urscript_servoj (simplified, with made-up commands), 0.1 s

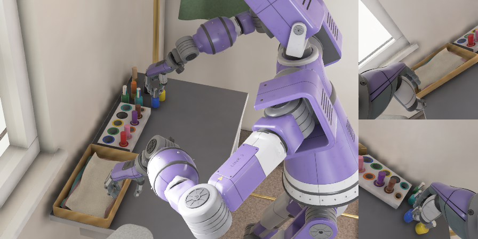R joints 70 65 -78 95 43 -41 49, 515 -330 72, 0 0 -100, 100 0 0, 7, tips 15 36 124, 24 59 125, 6 57 125, -10 41 57. L joints 75 64 -84 123 29 -63 74, 441 215 118, 1 0 -100, -100 0 -1, 42, tips 15 -18 124, 21 -75 125, 4 -75 125, -12 -76 122. Torso joints 495. Base. Camera 66 1254 1281, 17 -76 -63, -97 -25 4
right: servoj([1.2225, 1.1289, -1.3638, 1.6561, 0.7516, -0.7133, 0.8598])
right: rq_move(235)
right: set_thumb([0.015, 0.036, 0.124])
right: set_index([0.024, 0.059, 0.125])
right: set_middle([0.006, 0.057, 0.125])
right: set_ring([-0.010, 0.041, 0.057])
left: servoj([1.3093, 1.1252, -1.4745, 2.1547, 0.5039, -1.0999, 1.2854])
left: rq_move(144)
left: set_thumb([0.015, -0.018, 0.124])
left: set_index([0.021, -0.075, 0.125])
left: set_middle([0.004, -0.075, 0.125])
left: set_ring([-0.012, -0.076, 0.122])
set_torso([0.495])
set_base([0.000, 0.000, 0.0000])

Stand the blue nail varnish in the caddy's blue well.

right: servoj([1.2424, 1.1466, -1.3537, 1.6851, 0.7787, -0.7424, 0.8440])
right: rq_move(255)
right: set_thumb([0.016, 0.045, 0.122])
right: set_index([0.023, 0.054, 0.124])
right: set_middle([0.006, 0.053, 0.123])
right: set_ring([-0.010, 0.042, 0.057])
left: set_thumb([0.015, -0.018, 0.125])
left: set_index([0.021, -0.075, 0.126])
left: set_ring([-0.012, -0.075, 0.122])
